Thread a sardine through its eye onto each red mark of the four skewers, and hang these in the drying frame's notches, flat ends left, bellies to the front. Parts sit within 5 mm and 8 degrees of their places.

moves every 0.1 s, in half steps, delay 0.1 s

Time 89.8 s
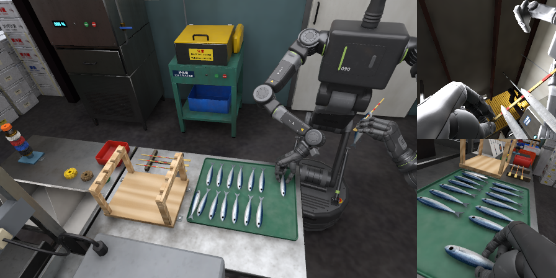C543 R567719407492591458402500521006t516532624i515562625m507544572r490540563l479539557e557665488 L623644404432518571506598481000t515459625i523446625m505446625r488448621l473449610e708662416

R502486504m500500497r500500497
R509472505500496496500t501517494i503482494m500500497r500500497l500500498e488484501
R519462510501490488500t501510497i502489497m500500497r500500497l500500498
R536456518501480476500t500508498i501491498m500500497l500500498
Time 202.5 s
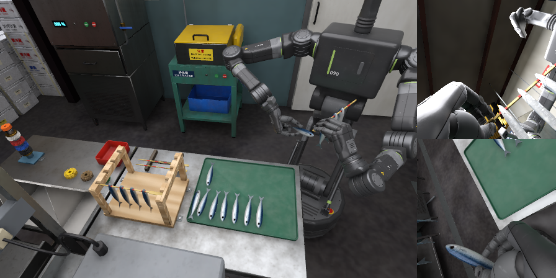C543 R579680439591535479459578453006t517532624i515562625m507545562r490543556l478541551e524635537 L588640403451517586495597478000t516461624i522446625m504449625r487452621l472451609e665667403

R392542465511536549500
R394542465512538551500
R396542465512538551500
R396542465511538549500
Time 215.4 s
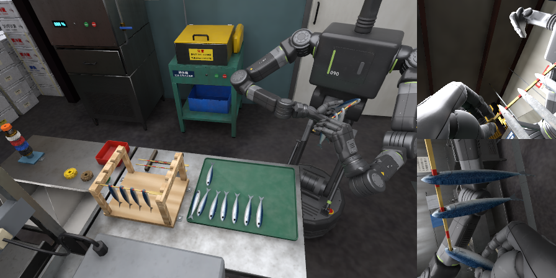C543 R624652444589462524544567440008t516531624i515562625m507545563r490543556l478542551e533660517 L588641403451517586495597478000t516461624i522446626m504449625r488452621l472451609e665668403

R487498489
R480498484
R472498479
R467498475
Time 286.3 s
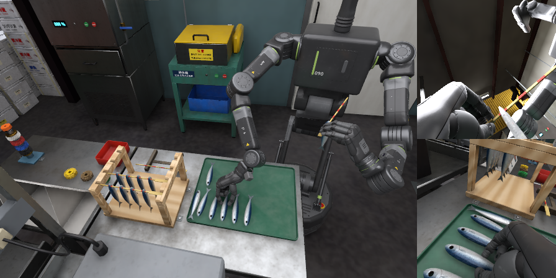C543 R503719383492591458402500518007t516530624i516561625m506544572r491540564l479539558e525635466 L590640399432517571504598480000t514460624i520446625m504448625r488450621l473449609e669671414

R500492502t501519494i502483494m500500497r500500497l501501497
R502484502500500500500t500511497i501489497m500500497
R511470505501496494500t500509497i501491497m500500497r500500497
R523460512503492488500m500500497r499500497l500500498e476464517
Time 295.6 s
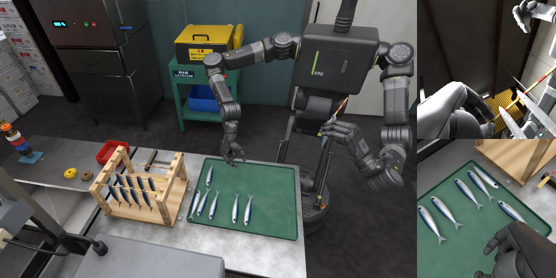C543 R515701420550580466414548485016t515525624i515569625m507544574r490540566l479540559e500635517 L590640399432517571504598480000t515460624i522446625m504448625r487450621l473449609e669671414

R411530518500538554500
R415530517500536552500
R424528518499532546500
R437524515498528540500
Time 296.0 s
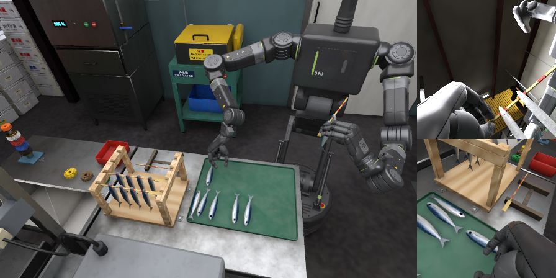C543 R496707423511590459401516507016t515525624i515569625m507544574r490540566l479540559e501638515 L590640399432517571504598480000t515460624i522446625m504448625r487450621l473449609e669671414

R455518513499522530500e506514481
R475510509500514520500
R488504505
hold
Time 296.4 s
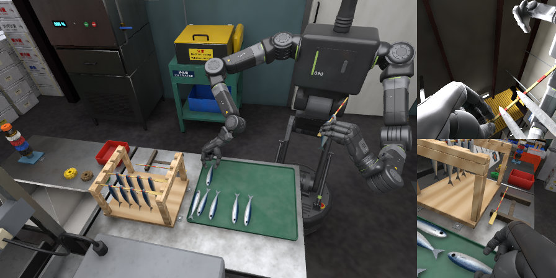C543 R489710425493591458402501518016t515525624i515569625m507544574r490540566l479540559e501640513 L590640399432517571504598480000t515460624i522446625m504448625r487450621l473449609e669671414

R502498502500502502500
hold
hold
hold
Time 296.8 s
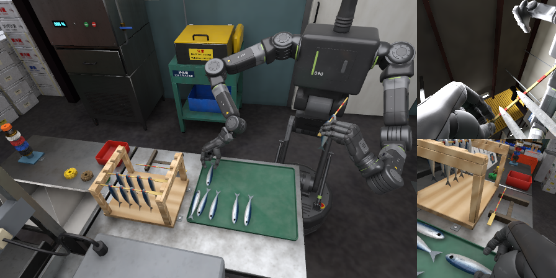C543 R489710425492591459402500519016t515525624i515569625m507544574r490540566l479540559e502640512 L590640399432517571504598480000t515460624i522446625m504448625r487450621l473449609e669671414

hold
R502506502
R502518502
R502530502
R502534502 Lt502478491i498511496m501509495r500502499
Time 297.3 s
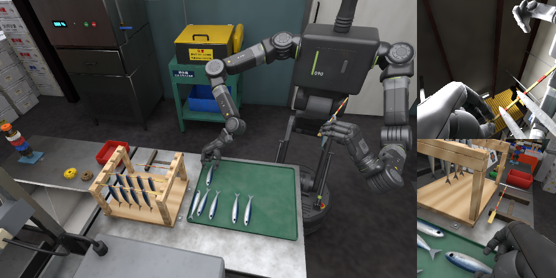C543 R489714425492591459402500519016t515525624i515569625m507544574r490540566l479540559e502642512 L590640399432517571504598480000t515460624i522446625m504448625r487450621l473449609e669671414

R502528502
R502518502t500502500i500497500
R502508500t500505500i500495500
Ri500495500
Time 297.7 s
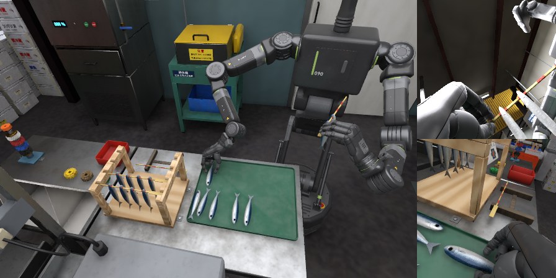C543 R488718425492591459402500519014t515526624i515567625m507544574r490540566l479540559e503644511 L590640399432517571504598480000t515460624i521446625m504448625r487451621l473449609e669671414

Rt500504500i501495500
Rt500504500i501495500
Rt499504500i500499500
Rt500508498i501492498
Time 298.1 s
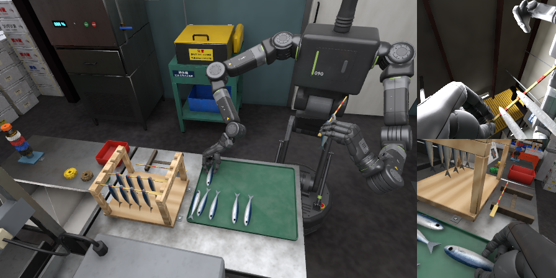C543 R489718425492591458402500519010t515529625i515563626m507544574r490540566l479540559e503644511 L590640399432517571504598480000t515460624i521446625m504448625r487451621l473449609e669671414

Rt501516495i502484494m500500497r500500497l500500498
R502498502t502522492i504477491
R502492502m500500497l500500497
R504484502500498500500t501519494i503481494m500500497r500500497
R514470502500496496500t500511497i501488496m500500497l501501498
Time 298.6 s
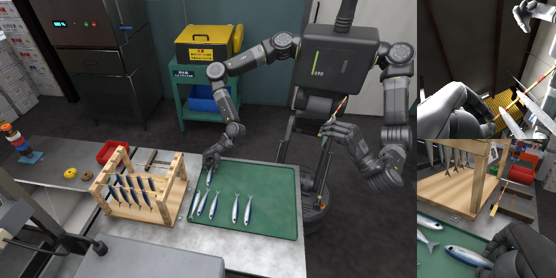C543 R489718425492591459402500519006t516531624i517561625m507544571r490540563l479540557e503644511 L589640399432517571504598480000t515460624i521446625m504448625r487451621l473449609e669671414

R529460505501492488500t500509497i500490497m500500497r500500497l501501498
R553452506502484478500m500500497r500500497l500501498e487466526
R575450508503476468500m500500497l500500498
R598450512502470460500m500500497r500501497l500500498
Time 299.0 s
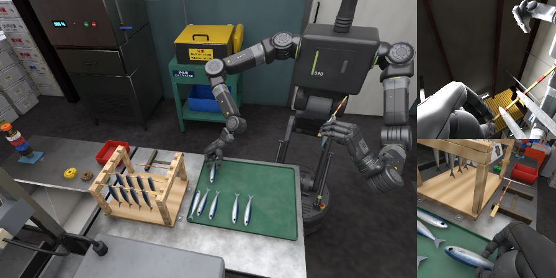C543 R496711426505591459401510511008t515530624i515561625m507544567r491540559l479541554e501638516 L590640399432517571504598480000t515460624i521446625m504448625r487451621l473449609e669671414

R610452514501466454500t501513497i502488496m500500497l500500498
R618452515501462452500t501515496i502486495
R621454517501462452500t502518495i503484494m500501498r499501499l500501499 Lt501478491i499512495
R619454519499462452500t502520493i503482493l500501499
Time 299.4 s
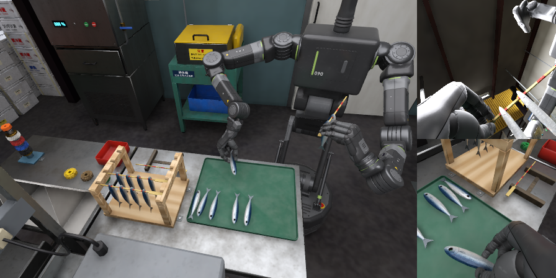C543 R519702428541584465409540489007t515530624i515561625m507544564r491541557l479541552e499634522 L590640399432517571504598480000t515460624i521446625m504448625r487451621l473449609e669671414

R619452521499464452500t502522492i503480492r499501499e498486516
R621452525499462452500t502522492i504479491r500501499e497486512
R619452525497462452500
R620454527497462452500
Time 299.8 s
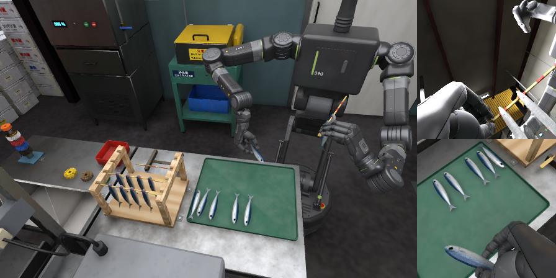C543 R544692433572565478431565468007t516531624i516561625m507545563r490542556l478542551e499632525 L590640399432517571504598480000t515460624i520446625m504448625r487451621l473449609e669671414

R620452527497464452500
R620452529497464450500
R620452531496462448500
R618452533494462448500
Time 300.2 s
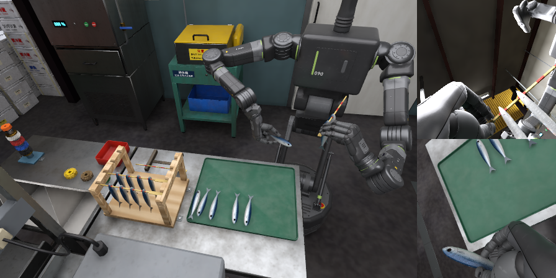C543 R568682439593538497466581453007t515531624i517561625m507545563r490542556l478542551e499635523 L590640399432517571504598480000t515460624i520446625m504448625r487451621l473449609e669671414

R616452534495464450500
R615452538495464450500
R613452538494464448500
R607452539494466448500t504522492r500501500e522554457
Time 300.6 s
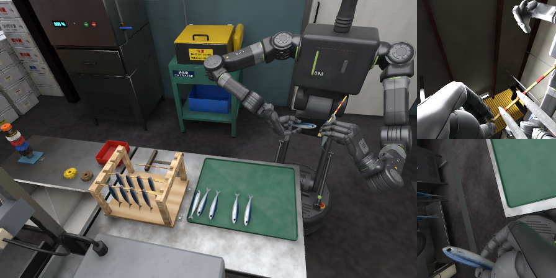C543 R590671446598505521507584446007t515531624i517561625m507545563r490542556l478542551e502644517 L590640399432517571504598480000t515460624i520446625m504448625r487451621l473449609e669671414

R605452539494468448500
R594452534495470454500 Lt500478491m501508496r501501500
R581454523496474462500
R561456507497482472500t502519494i501482493
